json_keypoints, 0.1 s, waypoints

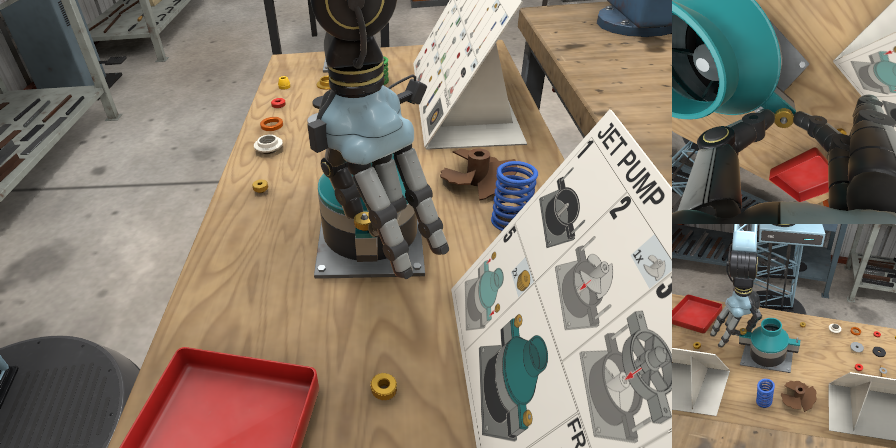R 829 -173 121, -1 0 -100, 50 -86 -1, 24, tips 0 -25 175, 30 103 173, 0 22 177, -30 106 171. Base. Camera 775 -712 536, 2 78 -62, 99 -10 -9
{"arm": {"points": [829.5, -173.2, 241.4, 817.9, -153.7, 121.5, 839.9, -191.5, 121.2], "thumb": [0.0, -24.8, 175.4], "index": [30.3, 103.0, 173.4], "middle": [0.0, 22.3, 177.5], "ring": [-30.3, 106.3, 170.7]}, "base": [0.0, 0.0, 0.000]}

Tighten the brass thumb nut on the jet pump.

{"arm": {"points": [829.1, -172.7, 241.3, 810.4, -159.3, 121.5, 846.1, -185.5, 121.2], "thumb": [0.0, -25.4, 175.3], "index": [30.3, 107.5, 170.9], "middle": [0.0, 21.4, 176.3], "ring": [-30.3, 106.9, 170.4]}, "base": [0.4, 0.0, 0.001]}
